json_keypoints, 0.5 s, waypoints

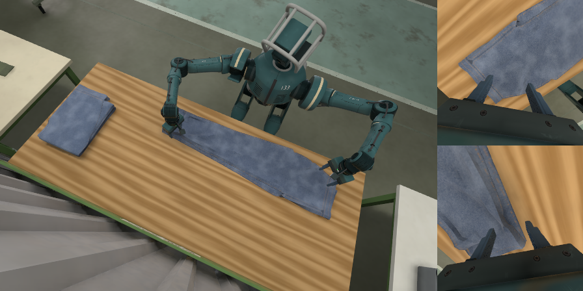R 496 -388 68, 0 0 -100, 97 -26 0, 63. L 449 398 181, 9 -11 -99, -77 -64 0, 70. Base. Camera 909 -45 1112, -38 -8 -92, -39 92 8
{"right": {"points": [496.7, -388.0, 188.4, 456.1, -377.7, 68.5, 536.7, -399.3, 68.4]}, "left": {"points": [439.1, 410.5, 299.5, 414.8, 368.8, 180.7, 484.2, 426.6, 180.5]}, "base": [0.0, 0.0, 0.000]}

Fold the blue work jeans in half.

{"right": {"points": [487.8, -399.3, 202.2, 449.0, -375.7, 83.0, 523.2, -420.1, 81.5]}, "left": {"points": [439.1, 410.4, 299.6, 414.8, 368.7, 180.8, 484.2, 426.5, 180.6]}, "base": [-0.1, 0.0, 0.000]}
